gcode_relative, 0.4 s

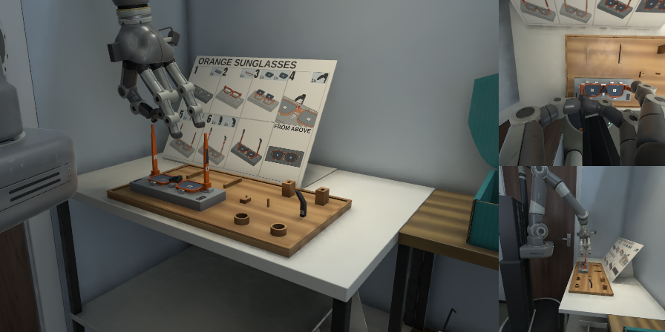R 448 -25 160, 16 -4 -99, -32 -95 -2, 1, tips 0 -14 157, 30 95 176, 0 10 159, -30 94 176. Camera -272 -459 305, 91 29 -29, 31 -95 1

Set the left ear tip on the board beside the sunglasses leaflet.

G91 G1 X0.4 Y0.1 Z-7.8 A-0.3 B-0.4 C0.0 S0.0
